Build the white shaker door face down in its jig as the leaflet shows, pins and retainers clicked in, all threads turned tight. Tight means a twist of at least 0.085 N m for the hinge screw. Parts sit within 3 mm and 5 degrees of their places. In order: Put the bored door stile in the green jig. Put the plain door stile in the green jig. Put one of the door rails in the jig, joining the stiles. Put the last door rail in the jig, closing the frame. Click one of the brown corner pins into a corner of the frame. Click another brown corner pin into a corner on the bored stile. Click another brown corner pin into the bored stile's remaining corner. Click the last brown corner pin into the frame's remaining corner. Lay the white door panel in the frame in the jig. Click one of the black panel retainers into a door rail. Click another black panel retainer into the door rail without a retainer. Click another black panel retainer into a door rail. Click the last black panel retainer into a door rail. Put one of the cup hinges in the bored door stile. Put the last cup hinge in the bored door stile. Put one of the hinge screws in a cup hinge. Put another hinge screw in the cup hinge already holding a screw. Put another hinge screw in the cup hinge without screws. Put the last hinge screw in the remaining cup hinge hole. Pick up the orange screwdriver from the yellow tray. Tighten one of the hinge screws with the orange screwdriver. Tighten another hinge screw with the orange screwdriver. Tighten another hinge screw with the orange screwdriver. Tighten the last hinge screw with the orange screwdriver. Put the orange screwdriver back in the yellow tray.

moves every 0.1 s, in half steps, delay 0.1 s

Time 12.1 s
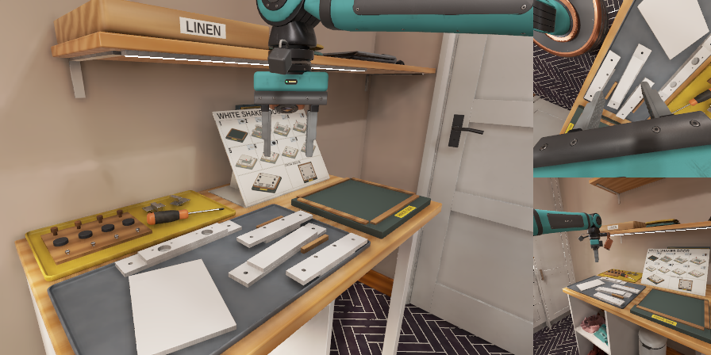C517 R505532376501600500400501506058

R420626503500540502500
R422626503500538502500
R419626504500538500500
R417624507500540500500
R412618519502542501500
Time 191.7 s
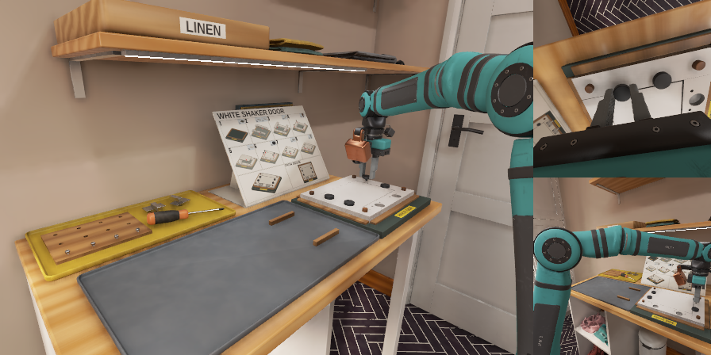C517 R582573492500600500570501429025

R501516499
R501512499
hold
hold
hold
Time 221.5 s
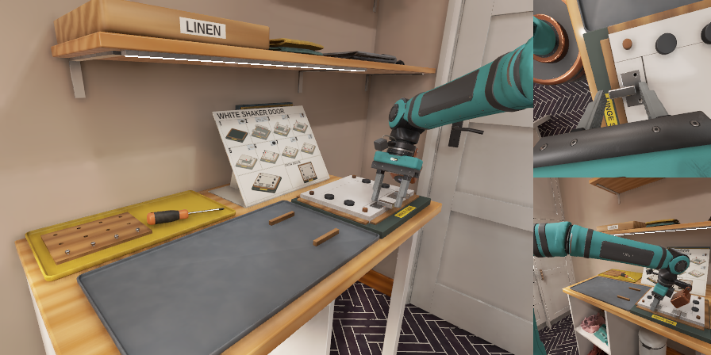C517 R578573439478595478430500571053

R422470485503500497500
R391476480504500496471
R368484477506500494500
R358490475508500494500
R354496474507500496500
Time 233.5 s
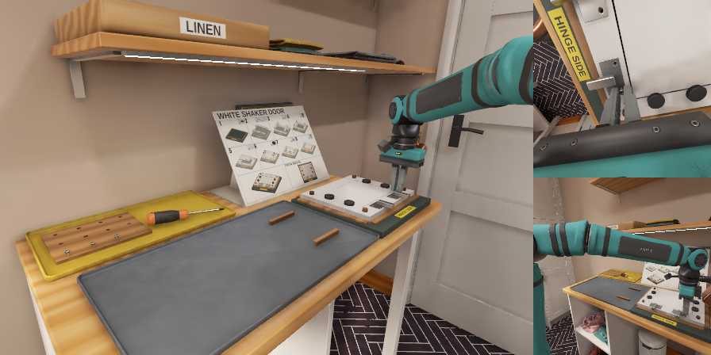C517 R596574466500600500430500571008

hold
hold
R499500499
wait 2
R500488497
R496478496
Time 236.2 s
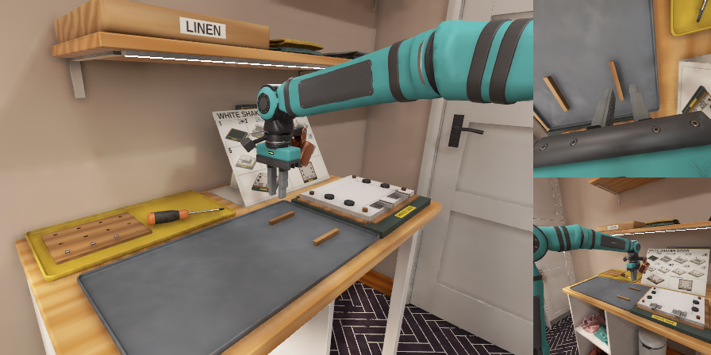C517 R501568434501600500430500571024

R351500449
R351500449
R354502449
R354502449
R354502449
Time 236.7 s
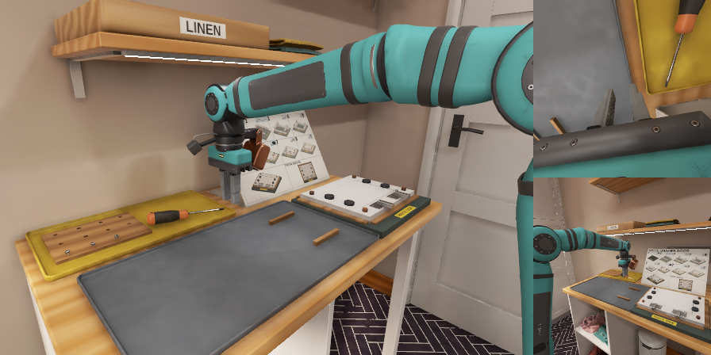C517 R472568424501600500430500571024

R351502449
R351500449
R352500448
R354504449
R355510450
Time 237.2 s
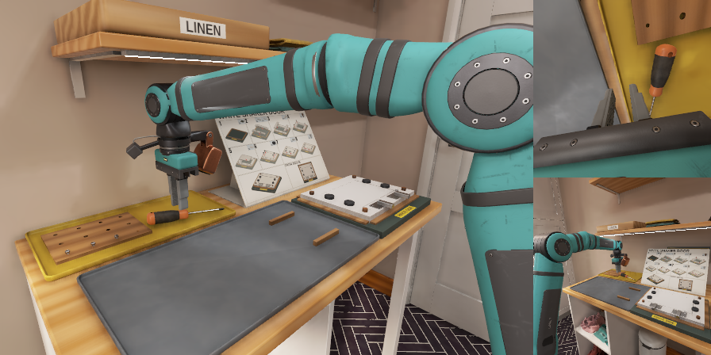C517 R443568415501600500430500571024

R357522452
R364534453
R386544459
R416546468
R452536481
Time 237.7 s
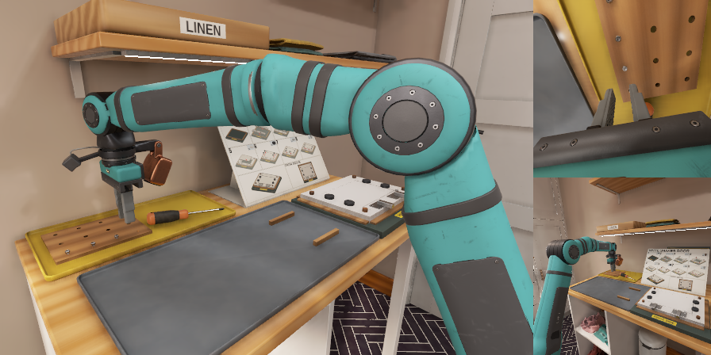C517 R418574407501600500430500571024

R477520489
hold
hold
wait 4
R506498500
hold
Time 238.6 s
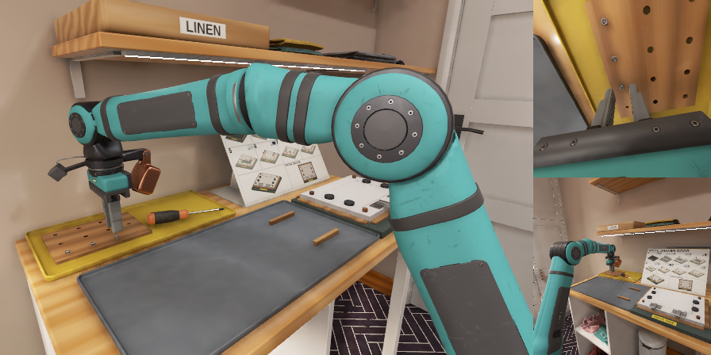C517 R415577405500600500430500571024

hold
hold
hold
R501510499
R501522499
R501532499
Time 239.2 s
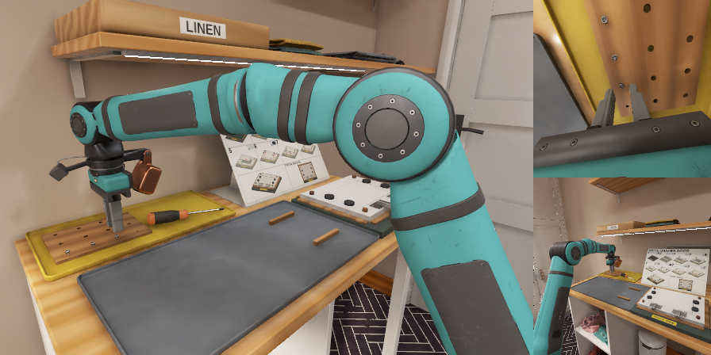C517 R415578405500600500430500571024

R503532497
R503522497
R501512499
hold
hold
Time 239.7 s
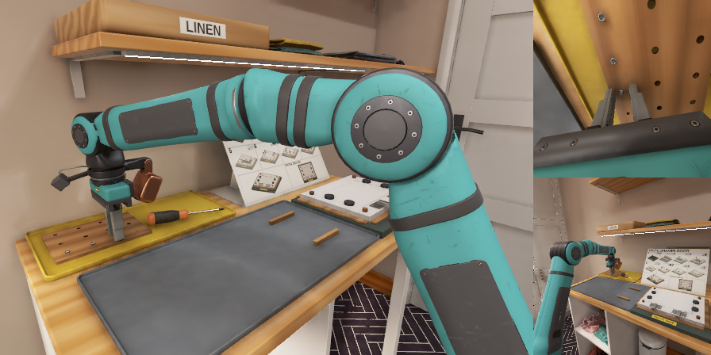C517 R415582405500600500430500571024

R501500499500500500476
hold
hold
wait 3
R504488499
R506476500
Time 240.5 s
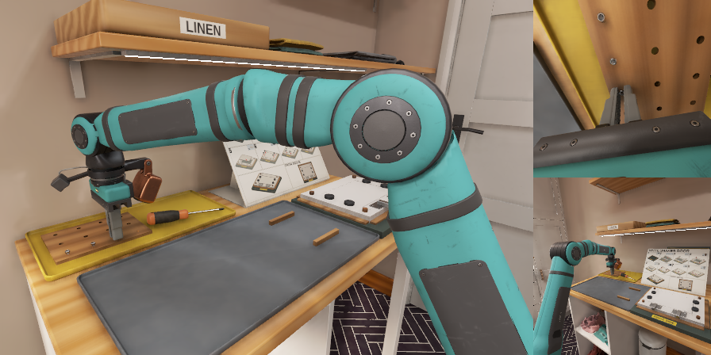C517 R415582405500600500430500571008

R518460504
R535448510
R567438518
R595432526
R618440534
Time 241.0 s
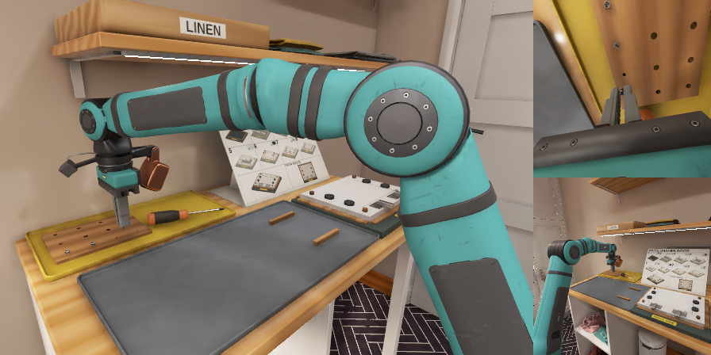C517 R423573408500600500430500571008

R632452537
R639470541
R645482541
R645492541
R646496543
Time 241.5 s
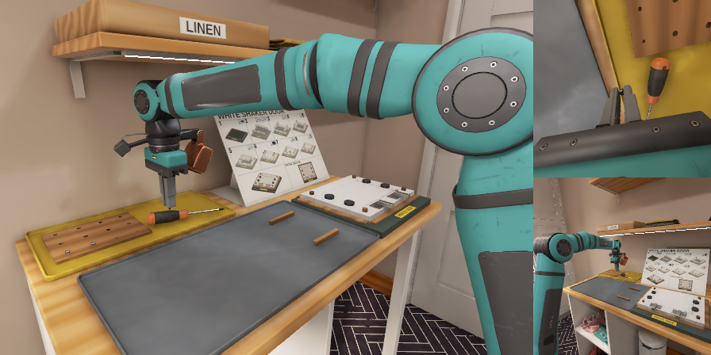C517 R449566416500600500430500571008

R646498543
R646498543
R647500541
R646500543
R646500543
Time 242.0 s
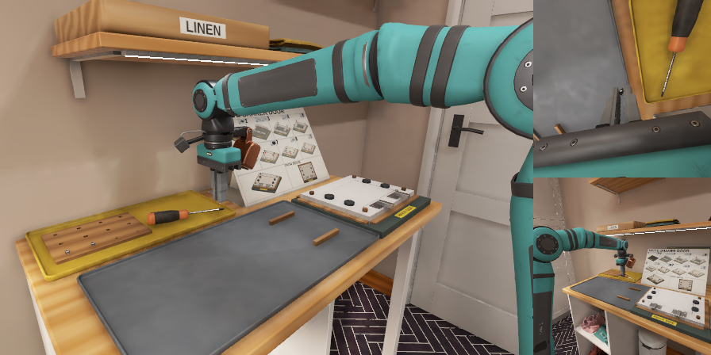C517 R477566424500600500430500571008

R645500541
R645500541
R645498541
R646500543
R646500543
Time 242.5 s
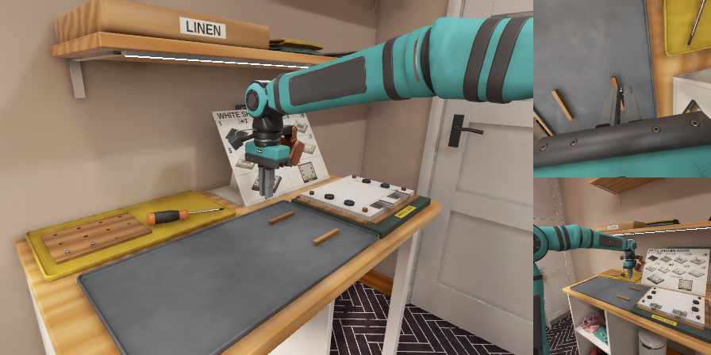C517 R505566433500600500430500571008

R646500543
R646500543
R645500541
R645500541
R645500541
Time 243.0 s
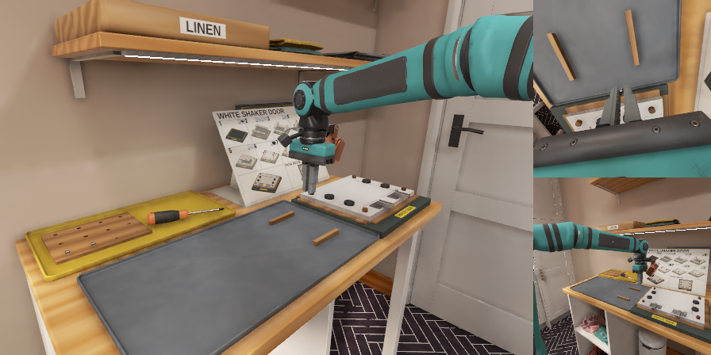C517 R533566441500600500430500571008

R646500543
R646500543
R645500544
R645500544
R645504544
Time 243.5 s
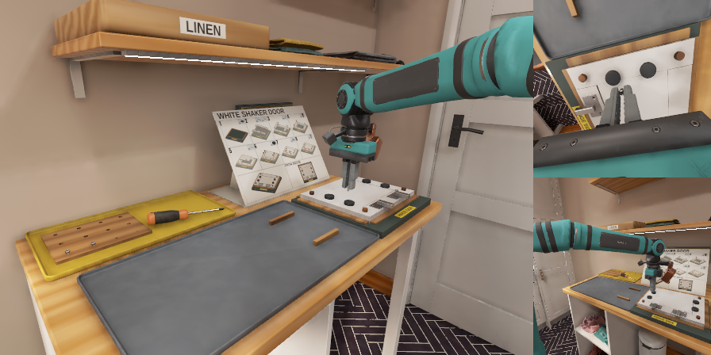C517 R561566450499600500430500571008

R643510543
R639516541
R618524534
R591530527
R554526517
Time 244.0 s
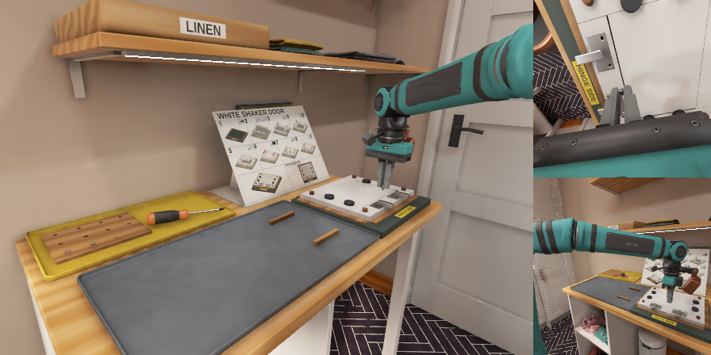C517 R586569457500600500430500571008

hold
R509506503
R503502500
hold
hold
hold
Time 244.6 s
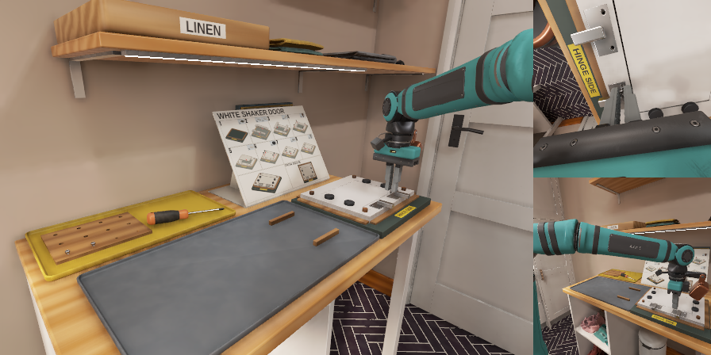C517 R589571458500600500430500571008

hold
R497500497
R497502497
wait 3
R500504497
R501510499
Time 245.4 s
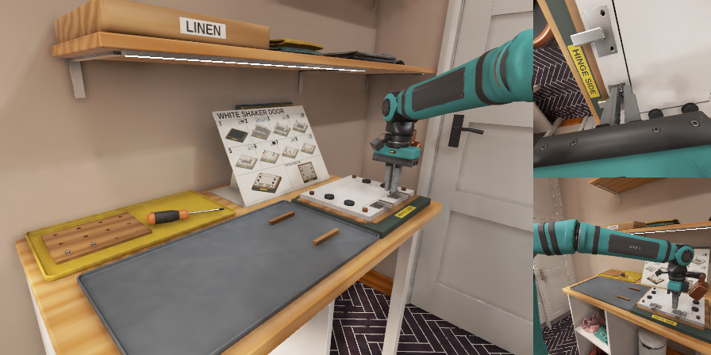C517 R589572458500600500430500571008

R501514499
R500516500
R499516499
R499514499
hold
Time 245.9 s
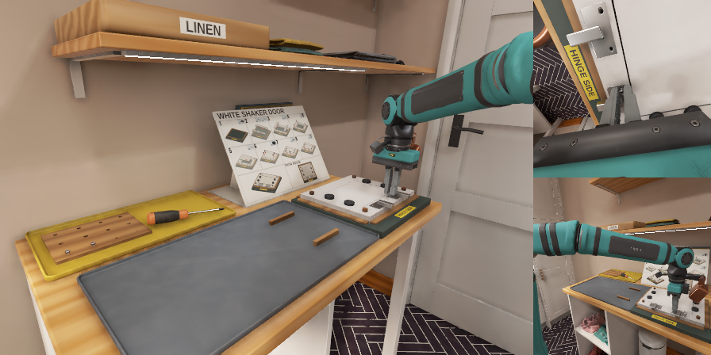C517 R589574458500600500430500571008

hold
hold
R501504499501500501513
hold
hold
R500500497500500500500
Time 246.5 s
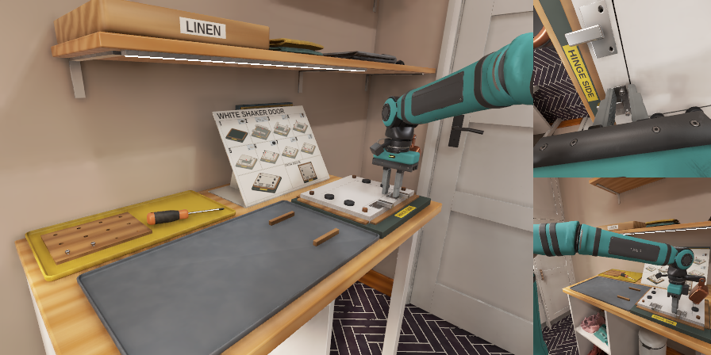C517 R589575458500600500430500571021

hold
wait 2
R500490497
R497478497
R477468492
R450466482
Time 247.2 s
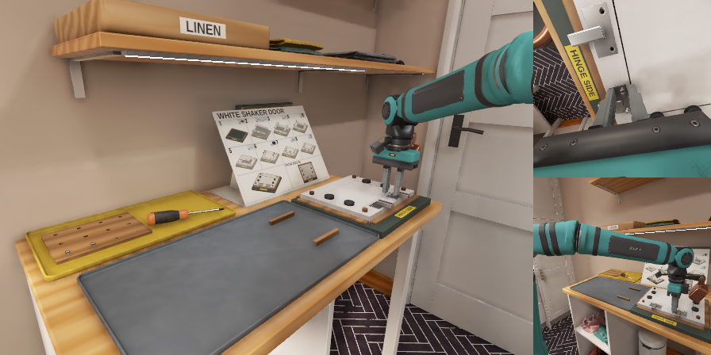C517 R588572458500600500430500571021

R413472468
R384480459500500500503
R365488452
R354494449
R352498447
